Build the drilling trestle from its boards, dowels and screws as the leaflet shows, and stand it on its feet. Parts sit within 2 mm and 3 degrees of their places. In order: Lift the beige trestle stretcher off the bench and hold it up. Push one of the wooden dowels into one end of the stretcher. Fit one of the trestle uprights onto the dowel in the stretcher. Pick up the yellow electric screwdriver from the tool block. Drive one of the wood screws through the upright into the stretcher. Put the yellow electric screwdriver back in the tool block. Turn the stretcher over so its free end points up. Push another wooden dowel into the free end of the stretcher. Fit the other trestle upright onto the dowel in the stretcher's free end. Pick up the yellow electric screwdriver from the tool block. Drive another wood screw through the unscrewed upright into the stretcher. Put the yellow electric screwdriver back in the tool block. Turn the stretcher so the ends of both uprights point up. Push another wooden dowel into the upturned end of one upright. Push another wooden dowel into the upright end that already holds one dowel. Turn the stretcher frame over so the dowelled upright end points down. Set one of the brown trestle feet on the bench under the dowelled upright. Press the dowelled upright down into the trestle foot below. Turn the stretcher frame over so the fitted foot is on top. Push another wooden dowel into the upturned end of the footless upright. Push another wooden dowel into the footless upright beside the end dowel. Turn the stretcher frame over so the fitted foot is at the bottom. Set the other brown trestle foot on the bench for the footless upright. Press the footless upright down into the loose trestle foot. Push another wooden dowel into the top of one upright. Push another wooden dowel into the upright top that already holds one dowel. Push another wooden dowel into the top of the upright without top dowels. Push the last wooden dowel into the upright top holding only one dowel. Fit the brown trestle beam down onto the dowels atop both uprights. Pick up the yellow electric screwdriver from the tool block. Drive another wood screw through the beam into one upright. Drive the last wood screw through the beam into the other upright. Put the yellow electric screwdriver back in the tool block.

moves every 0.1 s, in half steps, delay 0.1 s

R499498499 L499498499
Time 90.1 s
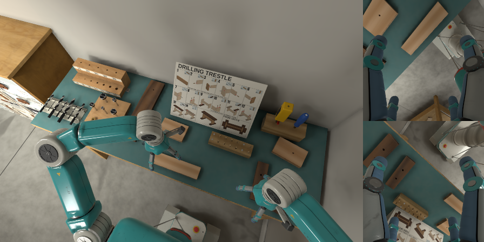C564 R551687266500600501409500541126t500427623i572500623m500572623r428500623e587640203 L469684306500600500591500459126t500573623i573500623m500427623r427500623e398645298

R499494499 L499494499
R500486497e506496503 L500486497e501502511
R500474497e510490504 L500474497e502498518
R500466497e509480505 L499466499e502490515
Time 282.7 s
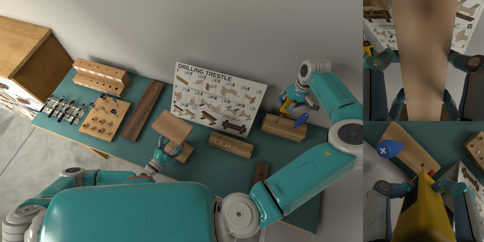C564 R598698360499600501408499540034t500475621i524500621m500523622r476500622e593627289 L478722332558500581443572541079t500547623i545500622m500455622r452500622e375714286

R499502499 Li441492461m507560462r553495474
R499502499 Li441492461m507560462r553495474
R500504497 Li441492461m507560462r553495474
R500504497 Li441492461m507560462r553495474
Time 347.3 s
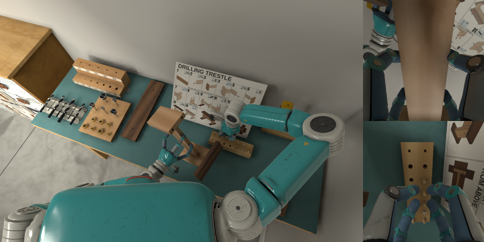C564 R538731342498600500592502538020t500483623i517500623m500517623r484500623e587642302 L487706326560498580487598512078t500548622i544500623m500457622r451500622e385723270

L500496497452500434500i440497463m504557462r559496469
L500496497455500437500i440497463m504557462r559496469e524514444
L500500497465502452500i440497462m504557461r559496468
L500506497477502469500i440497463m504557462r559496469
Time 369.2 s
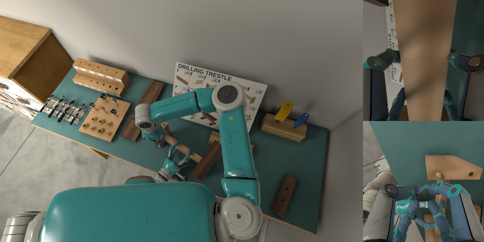C564 R457713331500600500599500516017t500484621i515500620m500514620r486500620e527638330 L487738326560498580558570458078t500548623i544500623m500457622r451500622e395729243

R570488536500494500500t500493505i509500507m500509507r490500507e565484494 Li440496463m505557461r556495471
R584500541500494500500t500505497i492500496m500491496r509500496 Li440496463m505557461r556495471
R591506542500494500500t500492505i510500506m500509506r490500506 Li440496463m505557461r556495471
R595510538500494500500m500507503 Li440496463m505557461r556495471
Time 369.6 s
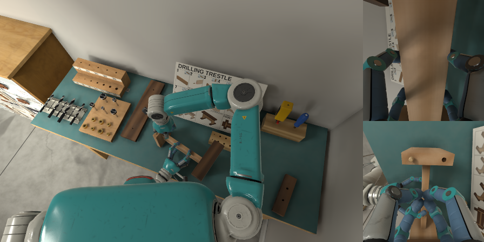C564 R473711339500600500598500520005t500490619i508500619m500508619r493500619e544636327 L487738326560498580558570458078t500548623i544500623m500457622r451500622e395729242

R598510532500494500500 Li440496463m505557461r556495471
R596510525499494499500 Li440496463m505557461r556495471
R596510517499494499500m500502501 Li440496463m505557461r556495471
R592510508500496500500i501500500 Li440496463m505557461r556495471
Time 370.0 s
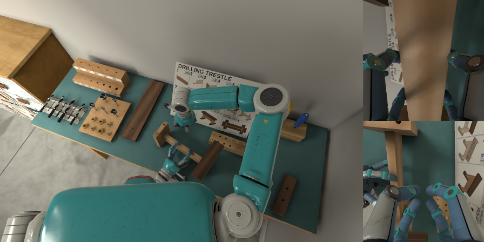C564 R492713346500600500597500524019t500483623i516500623m500516623r485500623e557637323 L487738326560498580558570458078t500548623i544500623m500457622r451500622e395729242

R584508500500496500500r499500500 Li440496463m505557461r556495471
R572506495500496500500 Li440496463m505557461r556495471
R562506489500496500500e545492468 Li440496463m505557461r556495471
R556504486501496499500 Li440496463m505557461r556495471
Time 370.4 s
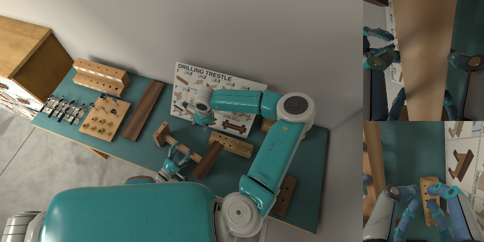C564 R513716346500600500596500527020t500483624i516500623m500517623r483500623e574636314 L487738326560498580558570458078t500548623i544500623m500457622r451500622e395729243

R554504482501496499500 Li440496463m505557461r556495471
R561504477500496500500 Li440496463m505557461r556495471
R572506468500496500500 Li440496463m505557461r556495471
R582508461500496500500 Li440496463m505557461r556495471
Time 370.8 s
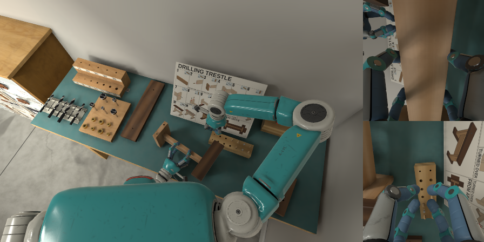C564 R524717343500600500595500530020t500483624i517500623m500517623r483500623e581636308 L487738326560498580558570458078t500548623i544500623m500457622r451500622e395729243

R584510455500494500500 Li440496463m505557461r556495471
R583512454500494500500 Li440496463m505557461r556495471
R568518461499494499500 Li440496463m505557461r556495471
R548528471499496499500 Li440496463m505557461r556495471
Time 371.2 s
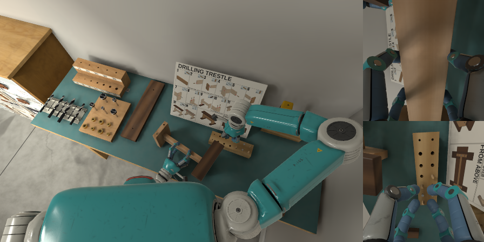C564 R544720333500600501594500534020t500483624i517500623m500517623r483500623e595634290 L487738326560498580558570458078t500548623i544500623m500457622r451500622e395729243

R527534482500496500500 Li440496463m505557461r556495471
R511536491 Li440496463m505557461r556495471
R501528499500498500500 Li440496463m505557461r556495471
R499518499e496502510 Li440496463m505557461r556495471
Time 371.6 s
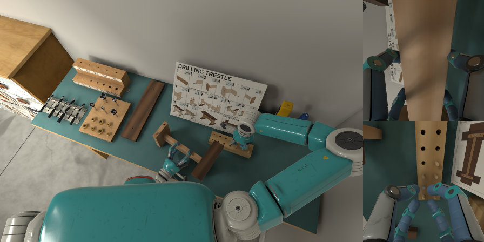C564 R549728329500600500593500537020t500483624i517500623m500517623r483500623e596637289 L487738326560498580558570458078t500548623i544500623m500457622r451500622e395729243

R500508497 Li440496463m505557461r556495471
R500500500 Li440496463m505557461r556495471
Li440496463m505557461r556495471
R499498499 Li440496463m505557461r556495471
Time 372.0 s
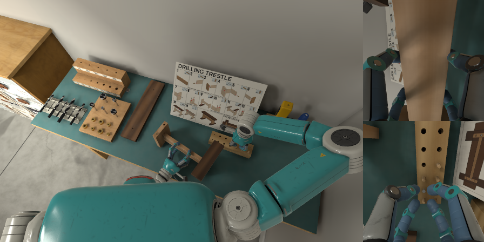C564 R549730329500600500593500537020t500483624i517500623m500517623r483500623e595637290 L487738326560498580558570458078t500548623i544500623m500457622r451500622e394728243

Li440496463m505557461r556495471
R499506499 Li440496463m505557461r556495471
R500518500 Li440496463m505557461r556495471
R500532500 Li440496463m505557461r556495471
R499546499 Li440496463m505557461r556495471
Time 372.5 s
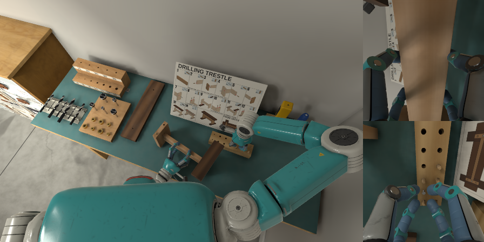C564 R549733330500600500593500537020t500483624i517500623m500517623r483500623e595639291 L487738326560498580558570458078t500548623i544500623m500457622r451500622e394728243

R499548499 Li440496463m505557461r556495471
R500540500 Li440496463m505557461r556495471
R500528500 Li440496463m505557461r556495471
R500516497 Li440496463m505557461r556495471
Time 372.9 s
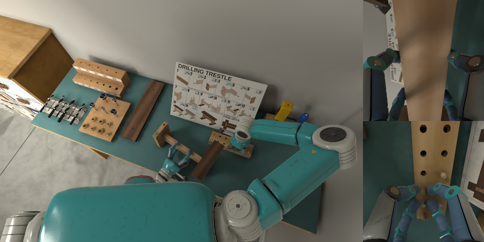C564 R549743330500600500593500537020t500483624i517500623m500517623r483500623e593645294 L487738326560498580558570458078t500548623i544500623m500457622r451500622e394728243

R500508497 Li440496463m505557461r556495471
R501500499500500500500 Li440496463m505557461r556495471
Li440496463m505557461r556495471
R500496500 Li440496463m505557461r556495471
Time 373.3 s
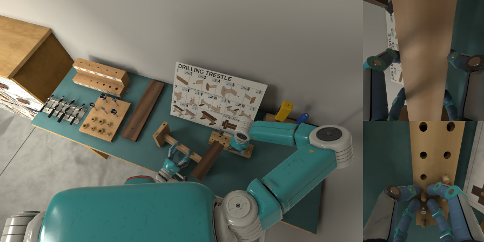C564 R549745330500600500593500537020t500483624i517500623m500517623r483500623e593646295 L487738326560498580558570458078t500548623i544500623m500457622r451500622e394728243

Li440496463m505557461r556495471
R499498499 Li440496463m505557461r556495471
Rt500506500i495500500m500495500r505500500 Li440496463m505557461r556495471
Li440496463m505557461r556495471
Rt500506500i495500500m500494500r505500500 Li440496463m505557461r556495471
Rt500506500i494500500m500494500r506500500 Li440496463m505557461r556495471
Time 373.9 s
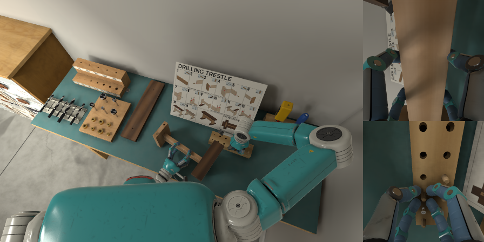C564 R549745330500600500593500537014t500487624i514500623m500514624r486500623e593646295 L487738326560498580558570458078t500548623i544500623m500457622r451500622e394728243

Rt500506500i494500500m500494500r506500500 Li440496463m505557461r556496471
Rt500506500i494500500m500494500r506500500 Li440496463m505557461r556496471
Rt500501499m500499499r506500499 Li440496463m505557461r556496471
Rt500507496i491500495m500490494r509500495 Li440496463m505557461r556496471
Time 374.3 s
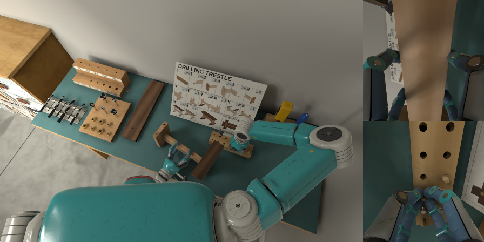C564 R549745330500600500593500537005t500492625i509500624m500510625r491500624e593646295 L487738326560498580558570458078t500548623i544500623m500457622r451500622e394728243

Rt500516490i479500486m500478485r520500486 Li440496463m505557461r556496471
Rt500523484i470500475m500469476r529500476 Li440496463m505557461r556496471
Rt500522483i469500474m500468474r530500475 Li440496463m505557461r556496471
Rt500521484i470500475r529500476 Li440496463m505557461r556496471
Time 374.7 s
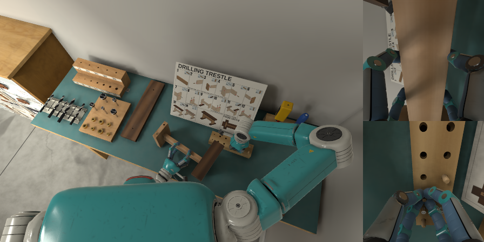C564 R549745330500600500593500537002t500494623i508500623m500509623r493500623e593646295 L487738326560498580558570458078t500548623i544500623m500457622r451500622e394728243

R500496500t500520485 Li440496463m505557461r556496471
R500490500m500468475 Li440496463m505557461r556496471
R500482500 Li440496463m505557461r556496471
R501472499 Li440496463m505557461r556496471
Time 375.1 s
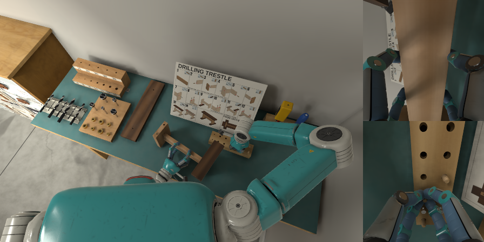C564 R549745330500600500593500537001t500495622i507500623m500509623r493500623e593645295 L487738326560498580558570458078t500548623i544500623m500457622r451500622e394728243

R500464497 Li440496463m505557461r556496471
R499458499 Li440496463m505557461r556496471
R495458506 Li440496463m505557461r556496471
R474468522500502500500 Li440496463m505557461r556496471
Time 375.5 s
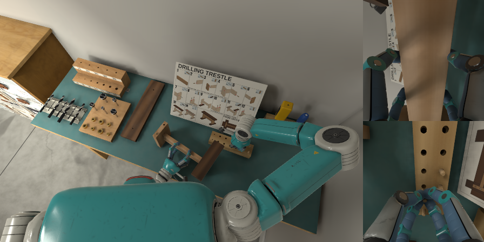C564 R549736330500600500593500537001t500495622i507500623m500509624r493500623e594641292 L487738326560498580558570458078t500548623i544500623m500457622r451500622e394728243

R455476540500504500500 Li440496463m505557461r556496471
R447480549500504500500e460504553 Li440496463m505557461r556496471
R443480551500506500500t500519486i470501475r528501477e456500555 Li440496463m505557461r556496471
R435472554500506500500 Li440496463m505557461r556496471
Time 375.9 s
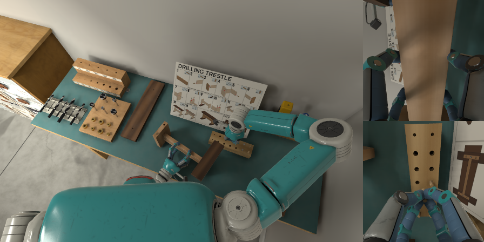C564 R539732339500600500594500535001t500495622i507500623m500509624r493500623e587641302 L487738326560498580558570458078t500548623i544500623m500457622r451500622e395729242

R425466559500506500500 Li440496463m505557461r556496471
R418464555500508500500i470501475m500468474r528501477 Li440496463m505557461r556496471
R413462548500508500500i470501475r528501477 Li440496463m505557461r556496471
R411460538503506500500i470502475r528502477 Li440496463m506557461r556496471
